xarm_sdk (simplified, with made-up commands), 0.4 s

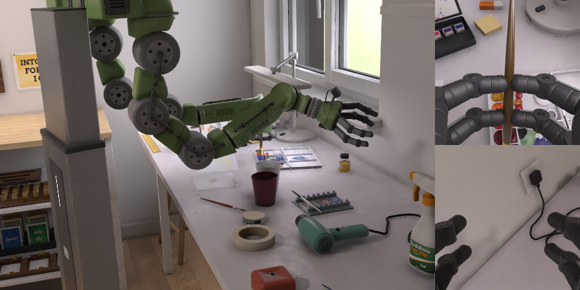R 608 -454 239, 65 -67 -35, -75 -55 -36, 82, tips 18 -49 146, 18 49 147, -18 49 147, -18 -49 147. L 655 157 83, 48 62 -62, 79 -61 0, 1, tips 20 9 129, 18 -8 129, -18 -9 129, -18 10 129. Base. Camera -527 -1574 649, 48 84 -27, 86 -51 -5
right.set_servo_cartesian([607.7, -453.7, 239.3, -134.0, -60.1, -95.9])
right.set_gripper_position(551)
right.move_thumb(18.3, -49.0, 146.1)
right.move_index(18.4, 48.8, 146.9)
right.move_middle(-18.4, 48.7, 146.9)
right.move_ring(-18.4, -48.9, 146.7)
left.set_servo_cartesian([655.3, 157.3, 83.4, -179.8, -51.6, 52.2])
left.set_gripper_position(6)
left.move_thumb(19.6, 9.3, 128.7)
left.move_index(18.4, -7.7, 128.9)
left.move_middle(-18.4, -9.0, 128.6)
left.move_ring(-18.4, 10.3, 128.6)
base.move(0.0, 0.0, 0.0)

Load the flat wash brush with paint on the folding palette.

right.set_servo_cartesian([608.2, -453.8, 238.9, -134.1, -60.1, -95.8])
right.set_gripper_position(556)
right.move_index(18.4, 49.1, 146.9)
right.move_middle(-18.4, 48.7, 146.8)
right.move_ring(-18.4, -49.1, 146.7)
left.set_servo_cartesian([658.7, 155.6, 83.0, -179.6, -51.9, 51.9])
left.set_gripper_position(0)
left.move_thumb(19.0, -5.8, 118.4)
left.move_index(17.4, 17.4, 106.9)
left.move_middle(-18.4, 16.1, 109.6)
left.move_ring(-19.4, -17.0, 107.7)
base.move(-0.2, -0.2, 0.0)
